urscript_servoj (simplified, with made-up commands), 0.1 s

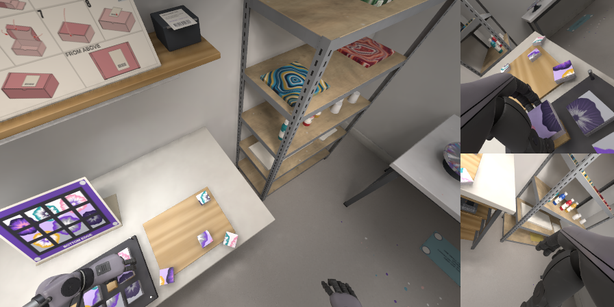R joints -50 14 133 0 -47 0, 213 -318 181, 0 -16 -99, 98 18 -3, 96, tips 15 -12 123, 26 105 124, 5 106 125, -16 106 122, -40 102 103. L joints -53 53 107 88 -21 -69, 153 417 80, 1 1 -100, -70 71 0, 50, tips 15 -13 125, 23 -78 126, 5 -78 125, -12 -43 56, -28 -40 51. Torso joints 787. Base. Camera 228 14 956, 52 11 -85, 21 -98 0
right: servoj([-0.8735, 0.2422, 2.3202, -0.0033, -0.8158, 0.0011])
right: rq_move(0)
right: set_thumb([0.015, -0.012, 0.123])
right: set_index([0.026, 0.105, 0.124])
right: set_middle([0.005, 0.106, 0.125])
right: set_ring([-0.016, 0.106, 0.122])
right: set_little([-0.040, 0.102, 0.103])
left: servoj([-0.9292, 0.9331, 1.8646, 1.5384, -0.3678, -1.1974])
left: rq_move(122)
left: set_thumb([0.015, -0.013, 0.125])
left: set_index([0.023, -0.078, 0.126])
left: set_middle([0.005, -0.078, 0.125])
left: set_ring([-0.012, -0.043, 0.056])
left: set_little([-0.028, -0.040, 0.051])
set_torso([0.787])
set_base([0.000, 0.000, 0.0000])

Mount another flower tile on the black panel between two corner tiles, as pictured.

right: servoj([-0.8725, 0.2383, 2.3202, -0.0051, -0.8165, -0.0021])
left: servoj([-0.8864, 0.8835, 1.8022, 1.5790, -0.4164, -1.2752])
left: rq_move(161)
left: set_thumb([0.016, -0.028, 0.123])
left: set_index([0.022, -0.070, 0.125])
left: set_middle([0.005, -0.072, 0.124])
left: set_ring([-0.012, -0.042, 0.056])
set_base([0.000, 0.000, 0.0001])
